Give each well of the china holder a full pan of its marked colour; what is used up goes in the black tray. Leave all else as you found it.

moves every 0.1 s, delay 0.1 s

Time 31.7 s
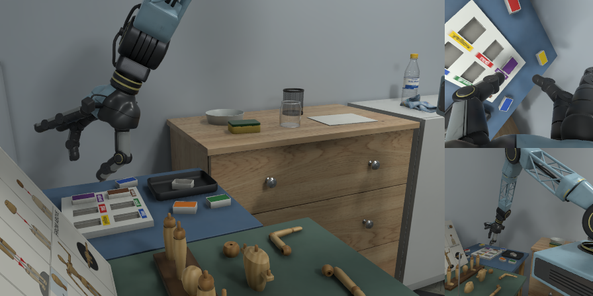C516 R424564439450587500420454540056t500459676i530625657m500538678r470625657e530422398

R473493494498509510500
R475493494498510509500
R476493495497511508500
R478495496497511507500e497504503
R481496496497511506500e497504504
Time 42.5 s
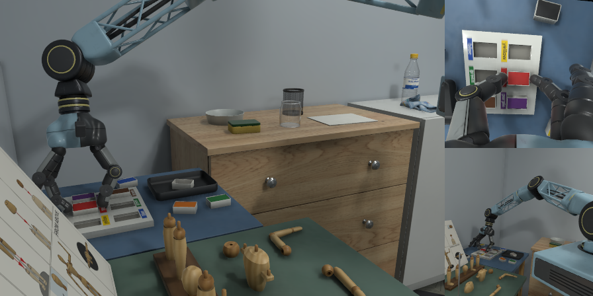C516 R427579423510595472408498461046t500464676i530605671m500533678r470606670e522459455

Rt500498500m500501500
Rt500496500m500503500
Rt500496500
Rt500496500
hold
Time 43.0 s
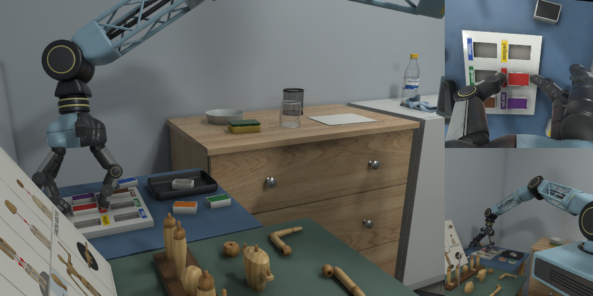C516 R427579423510595472408498461051t500462676i530605671m500536678r470606670e522459455

hold
hold
R500493500500501500500
R500487501500502500500
R498484503502509500500t500501500i500507495r500507496
R496487506503517500500i500513491r500512492
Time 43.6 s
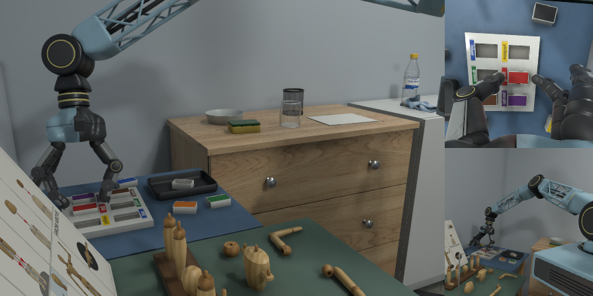C516 R427576423509596472407498464054t500459676i530605671m500537678r470607670e523457456

R493489509504525500500i500515490r500513490e505482497
R491491511505530500500t500501500i500511492r500511492e504482494
R489494512505532500500i500507494r500507494
R487496512504532501500i500504496r500504497
R485498513502533502500r500502498
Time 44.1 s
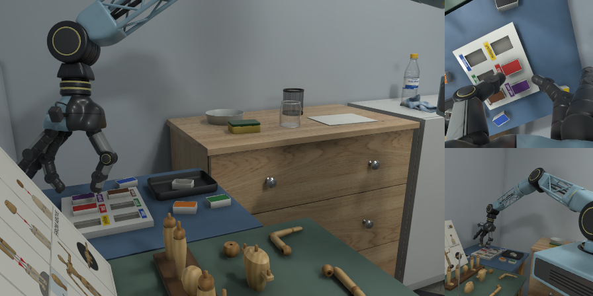C516 R421571429496598479402500519053t500460676i530623659m500537678r470623658e525447451

R482499514501533502500
R478500514501533503500i500501499
R475500514501533504500
R472500514499533504500
R470502514498532505500
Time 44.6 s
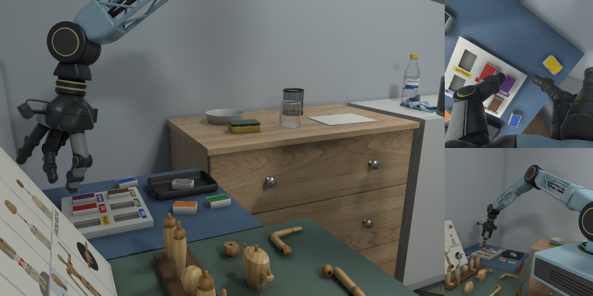C516 R411571436483598486426497567053t500461676i530624657m500537678r470624657e523445445

R468504514498531505500
R468505514497530505500
R471507513497526505500
R475509511497521505500
R483509507498515504500
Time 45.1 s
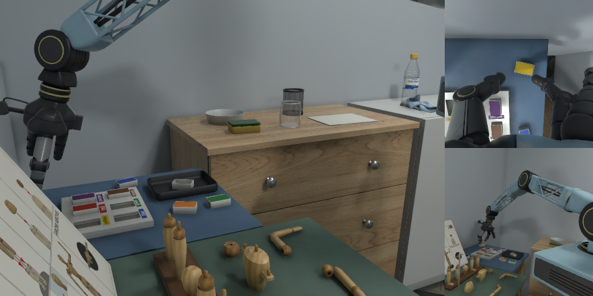C516 R395574443471595493471498596053t500461676i530624657m500537678r470624657e518453437

R489508504499509503500
R495505502500504502500
hold
hold
hold
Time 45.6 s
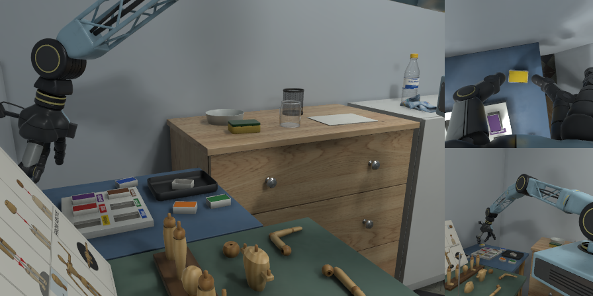C516 R390577445467594495483499598053t500461676i530624657m500537678r470624657e516458435

hold
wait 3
R500504500
R500507500
R500511499500501500500
R500512500e499508504
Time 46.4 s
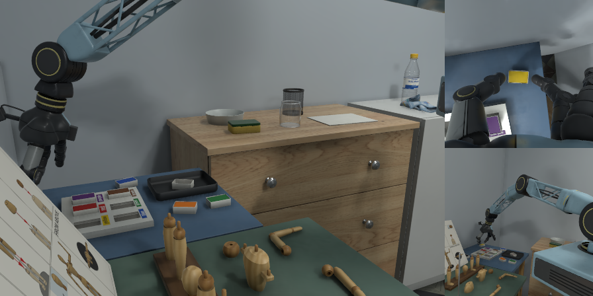C516 R390579445467594495482499598053t500461676i530624657m500537678r470624657e515459435

R501511500e500506504
R500508501
R500503499
hold
hold
